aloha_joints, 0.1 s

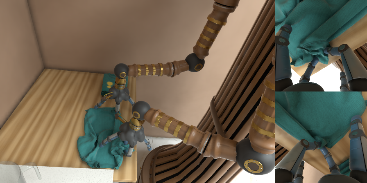R joints -26 2 7 88 1 -87 102, 531 -76 28, 3 3 -100, 13 -99 -3, 1, tips 0 -12 175, 129 0 171, 0 9 174, -116 0 177. L joints -55 -20 28 104 4 -78 131, 434 168 16, 16 2 -99, 20 -98 2, 33, tips 0 27 176, 126 0 172, 0 -26 175, -128 0 170. Torso joints 624. Camera 410 694 827, 1 -77 -63, -99 -11 12
[-0.966, -0.355, 0.481, 1.807, 0.070, -1.360, 2.287, 0.17, 0.000, 0.027, 0.176, 0.126, 0.000, 0.172, 0.000, -0.026, 0.175, -0.128, 0.000, 0.170, -0.453, 0.028, 0.119, 1.536, 0.019, -1.518, 1.773, 0.01, 0.000, -0.012, 0.175, 0.129, 0.000, 0.171, 0.000, 0.009, 0.174, -0.116, 0.000, 0.177, 0.624]

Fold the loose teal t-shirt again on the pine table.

[-0.966, -0.354, 0.481, 1.799, 0.068, -1.356, 2.288, 0.23, 0.000, 0.032, 0.179, 0.146, 0.000, 0.158, 0.000, -0.033, 0.179, -0.146, 0.000, 0.157, -0.453, 0.028, 0.119, 1.536, 0.018, -1.519, 1.773, 0.00, 0.000, -0.005, 0.172, 0.129, 0.000, 0.171, 0.000, 0.001, 0.169, -0.116, 0.000, 0.177, 0.624]
